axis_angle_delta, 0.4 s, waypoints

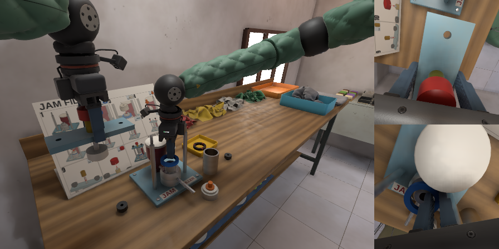R 744 4 103, 0 0 -100, 67 -74 0, 10. L 726 219 262, 0 0 -100, -100 0 0, 58. Base. Camera 330 309 443, 68 -61 -42, -66 -75 2

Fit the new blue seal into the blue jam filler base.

right position: -0.1 0.0 -0.2; rotation: 0.30 -0.90 0.31 0.1; gripper: 0.0
left position: 0.0 0.0 0.1; gripper: 4.8
base: 0.0 0.0 0.0
